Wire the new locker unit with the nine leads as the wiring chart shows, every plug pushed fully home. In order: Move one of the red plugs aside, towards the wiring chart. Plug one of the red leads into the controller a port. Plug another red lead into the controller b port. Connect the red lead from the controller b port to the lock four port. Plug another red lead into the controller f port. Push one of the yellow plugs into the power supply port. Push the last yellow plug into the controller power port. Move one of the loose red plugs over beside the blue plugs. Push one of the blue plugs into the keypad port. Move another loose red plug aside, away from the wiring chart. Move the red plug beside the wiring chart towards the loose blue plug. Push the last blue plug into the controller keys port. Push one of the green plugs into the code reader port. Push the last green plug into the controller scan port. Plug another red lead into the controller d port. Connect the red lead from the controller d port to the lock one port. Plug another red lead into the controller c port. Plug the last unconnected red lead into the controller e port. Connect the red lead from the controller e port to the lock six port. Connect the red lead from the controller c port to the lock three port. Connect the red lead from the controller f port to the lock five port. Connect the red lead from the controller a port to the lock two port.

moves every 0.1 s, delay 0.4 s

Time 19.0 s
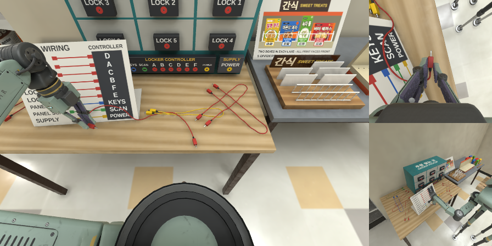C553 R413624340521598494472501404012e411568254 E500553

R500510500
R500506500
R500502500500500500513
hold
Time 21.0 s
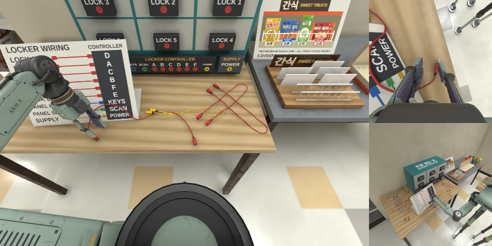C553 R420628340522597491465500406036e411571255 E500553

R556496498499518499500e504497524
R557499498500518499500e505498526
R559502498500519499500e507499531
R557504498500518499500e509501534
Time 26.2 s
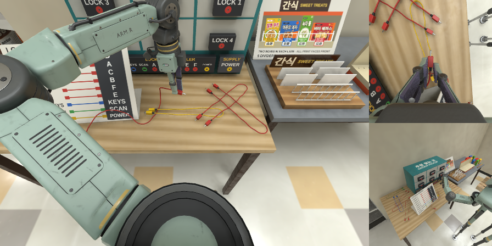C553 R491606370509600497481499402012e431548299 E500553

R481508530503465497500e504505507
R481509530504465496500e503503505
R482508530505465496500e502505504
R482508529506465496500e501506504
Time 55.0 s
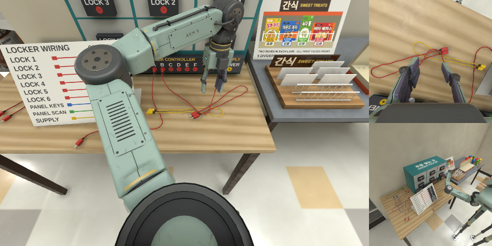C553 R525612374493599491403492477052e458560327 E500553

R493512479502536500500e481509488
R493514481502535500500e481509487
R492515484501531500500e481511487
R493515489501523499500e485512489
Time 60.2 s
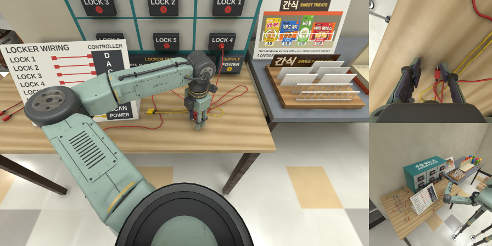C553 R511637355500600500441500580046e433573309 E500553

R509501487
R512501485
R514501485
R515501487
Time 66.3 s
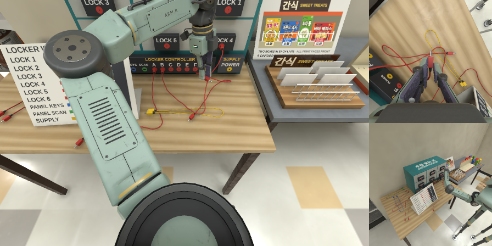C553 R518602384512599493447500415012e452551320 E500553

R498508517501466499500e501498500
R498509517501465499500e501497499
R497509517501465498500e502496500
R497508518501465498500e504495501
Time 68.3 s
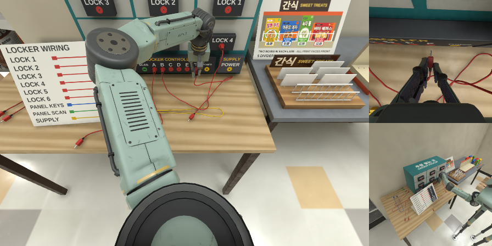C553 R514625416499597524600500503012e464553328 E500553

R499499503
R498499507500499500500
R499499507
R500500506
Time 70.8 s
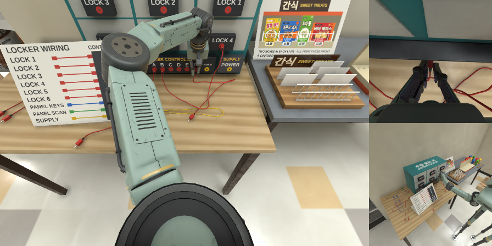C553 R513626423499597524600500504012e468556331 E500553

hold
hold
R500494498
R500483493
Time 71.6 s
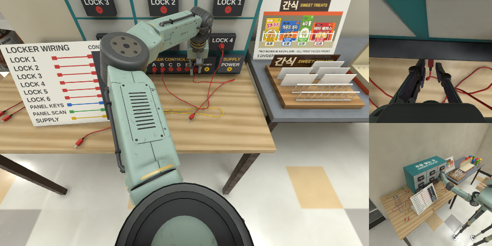C553 R513624422499597524600500504024e468556330 E500553

R465501456496469496500e458499475
R461503452496466495500e455502471
R461505451496466495500e455506468
R461505451496466495500e458505465
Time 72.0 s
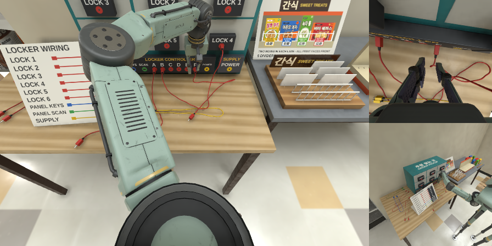C553 R508617414497598522598499518028e463550326 E500553

R461504453497466494500
R461504453497466494500
R460505451498465493500
R461505452499467494500e465511449
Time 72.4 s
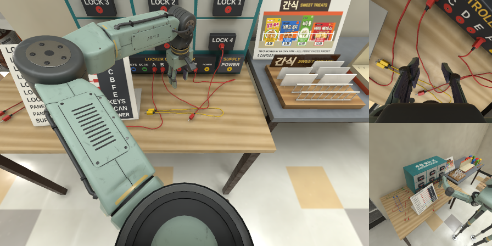C553 R492619393495599515577494563052e444549313 E500553

R465506457500469494500e470512450
R471509466500474495500
R478512476500481497500
R488515490500489498500
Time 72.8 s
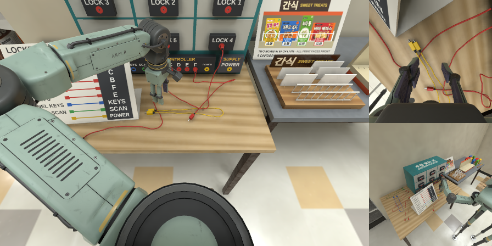C553 R475620372498599512535490593052e428549294 E500553

R495512498499495499500
R498505500
hold
R500500500
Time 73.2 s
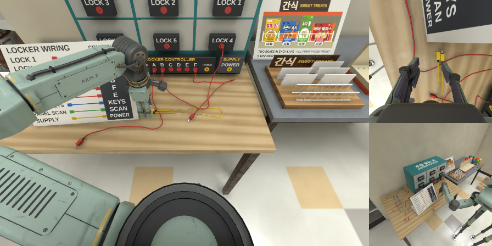C553 R464625359500599513502487599052e418553276 E500553

hold
R499505502499500500500
R498512504497500500500
R498517504496500500500
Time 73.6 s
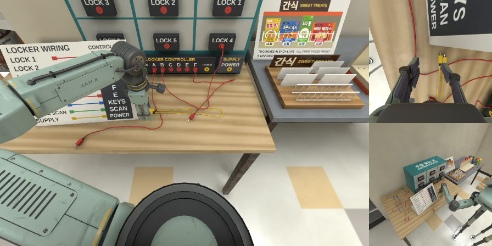C553 R463627359500599512499488599052e417554275 E500553

R499518502
R500515501e500504503
R500510500
R500507500
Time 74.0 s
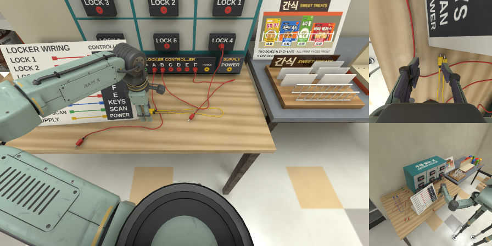C553 R463630360500600509499491600052e417556277 E500553

R500505500
R500505499
hold
R500504497
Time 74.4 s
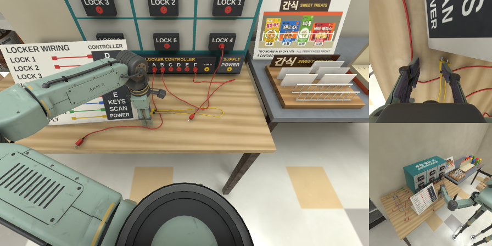C553 R463636360500600508499492600052e418558279 E500553

R500504494
R500504490
R500504485
R500505483
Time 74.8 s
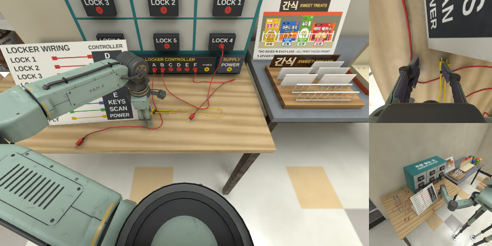C553 R463636361500600509499491600052e417559279 E500553

R500504482
R500504484
R500504488e499498494
R500497492e500494495
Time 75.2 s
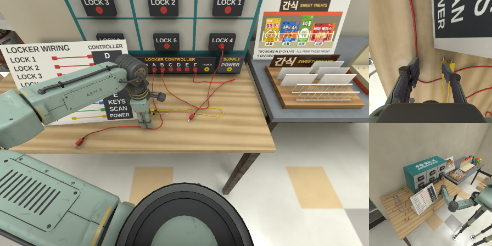C553 R463636356500600509499491600053e416558275 E500553

R500490496
R501483507499500503484
R505475521498499507500
R509477532496498510500
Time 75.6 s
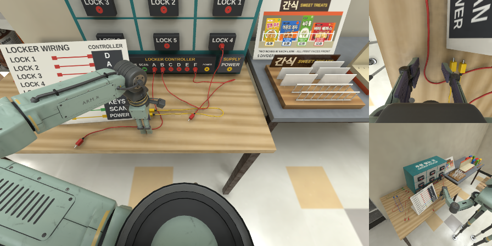C553 R463637350500600508499492600052e415558271 E500553

R510487539495498513500e529484556
R509498537496498512500e531489552
R508500531497498510500
R506500521498499507500
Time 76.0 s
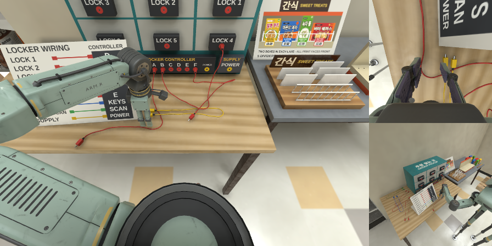C553 R465628358491599505498495600037e420551281 E500553

hold
R500501502
R499500500
hold
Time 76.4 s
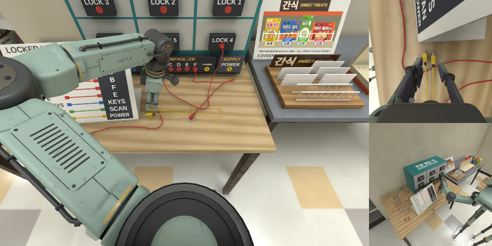C553 R468627370478597499496500600036e430548297 E500553

R499506501500499500485
R498516502
R498523502
R500522501
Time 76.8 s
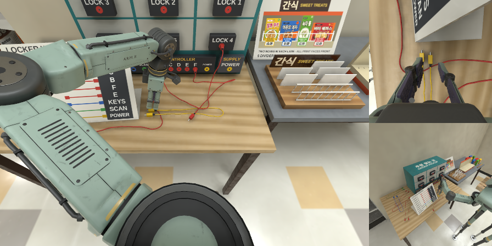C553 R468627372476597499496500600036e432548300 E500553

R500516500e500506503
R500507500e501499501
R500502500501500500479e500500500
Re500501500
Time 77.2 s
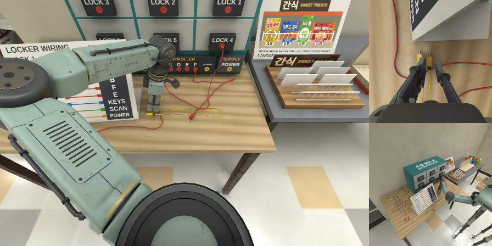C553 R467634372476597498495501600021e431552301 E500553

hold
hold
hold
hold
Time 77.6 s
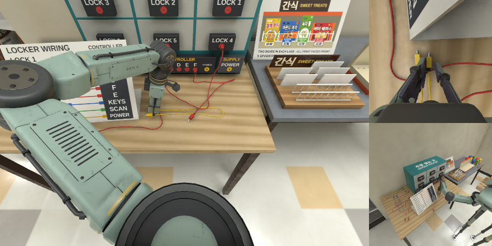C553 R468636372476597499495500600019e432553302 E500553

hold
hold
R499492500500501500500
R499473498501505499500
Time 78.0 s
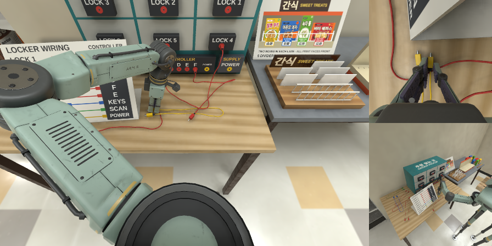C553 R468636372476597499495500600012e432553302 E500553

R498454495502510498500e489492481
R497443492502515497500
R497440491501518497500e487493475
R498438490502520499500e489494477
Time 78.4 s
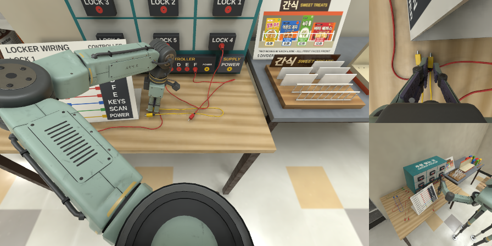C553 R467631372477597500499499600012e431551300 E500553

R499437491503520502500e494487479
R502437492505520505500e500477481
R505437493507520508500e503473481
R506437494510520510500e501486487
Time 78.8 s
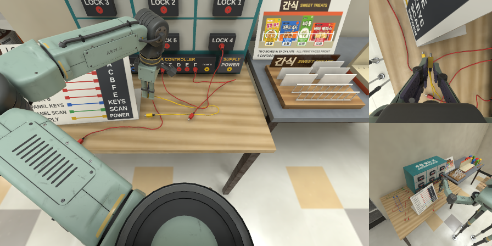C553 R467609369481598508520496598012e426548292 E500553

R507438494512519511500e499493489
R506438494513519512500e500488484
R507437494515519512500e500485480
R508437495517519511500e498489478
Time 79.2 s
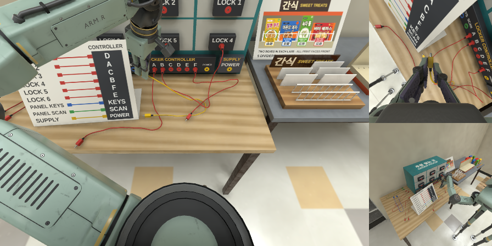C553 R468582365477594524549490587012e425540283 E500553

R508438496519519510500e495496479
R507441496519518509500e493503481
R505451497517515506500e493506486
R504464498513511504500
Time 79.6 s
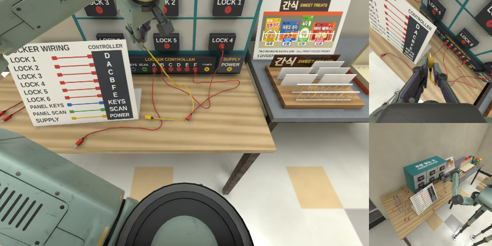C553 R471555363472582550573485566012e425535276 E500553

R503478499508507502500
R501491500
R500498501501500500500
hold
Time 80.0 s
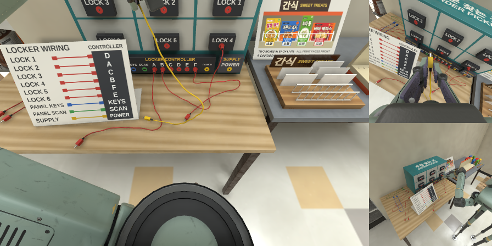C553 R474532361479563575589480542012e423535268 E500553

hold
hold
hold
hold
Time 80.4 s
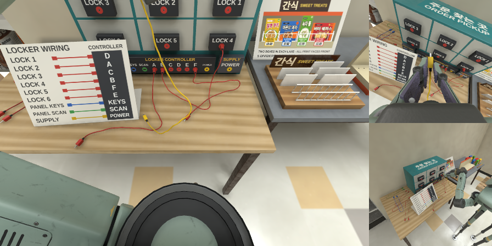C553 R474528361481559579591479537012e422537267 E500553

hold
hold
hold
hold
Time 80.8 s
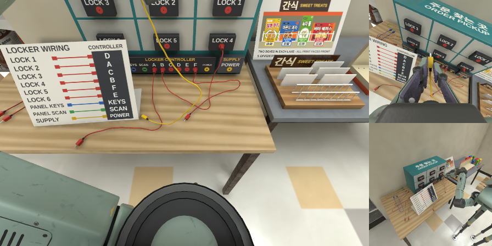C553 R474528361481559579590479537012e422537267 E500553

hold
hold
hold
hold
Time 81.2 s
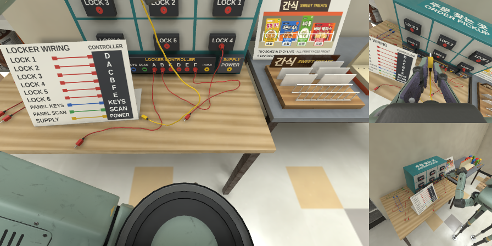C553 R474528361481559579590479537012e422537267 E500553

hold
hold
hold
hold
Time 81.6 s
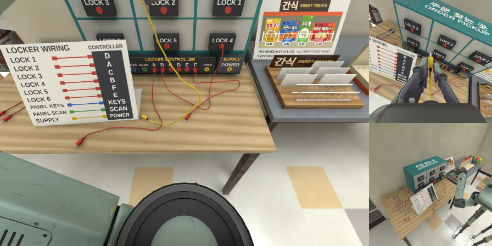C553 R474528361481559579590479537012e422537267 E500553

hold
hold
hold
hold
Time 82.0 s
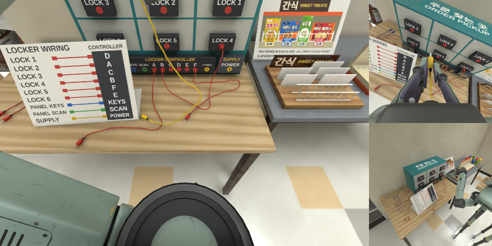C553 R474528361481559579590479537012e422537267 E500553

R517506501499503498500
R536512503497506496500e507496517
R548517505495507494500e510502535
R554520506493508493500e513506545
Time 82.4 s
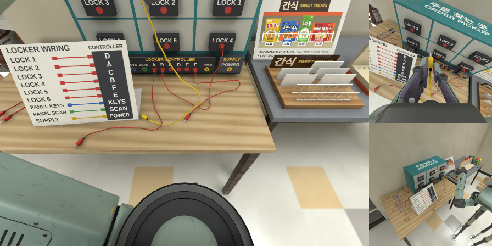C553 R474528361481559579590479537012e422537267 E500553

R557523507492508493500
R556523507492508495500
R555524507491508495500e524506545
R554526508489508496500e527511548
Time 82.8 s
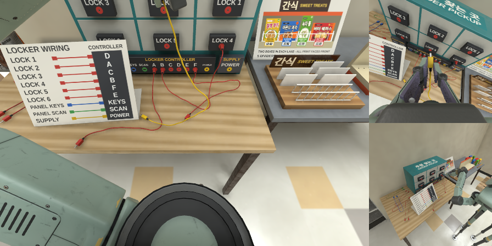C553 R490533362492564576592475531012e424536275 E500553

R552529510488507497500
R550530511487506498500
R549532511486506500500
R546534513485506501500
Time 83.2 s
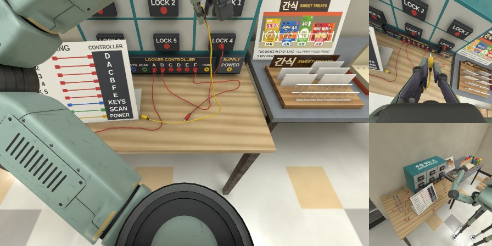C553 R515544366506574567593472524012e433537294 E500553

R544537516485506502500e540506532
R540537518487506503500e540508528
R530535519490505504500e535511524
R519533522493504504500e527513518
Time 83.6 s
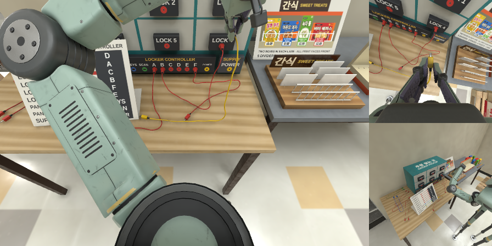C553 R537557371512586549595475521012e448539312 E500553

R510535528496504505500e522514515
R505539533498504507500e522515514
R504543537498504508500e524517514
R503545539499505509500e527519514
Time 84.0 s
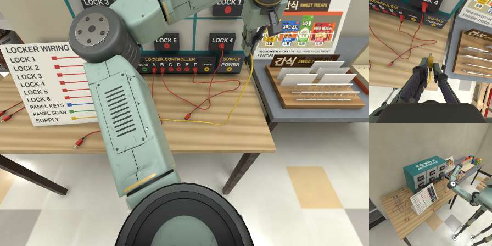C553 R552573378510594531597484517012e465543325 E500553

R503546540499505509500e530520513
R503545539500504509500e533520512
R503545539500504509500e536521510
R503545537500505508500e536522508
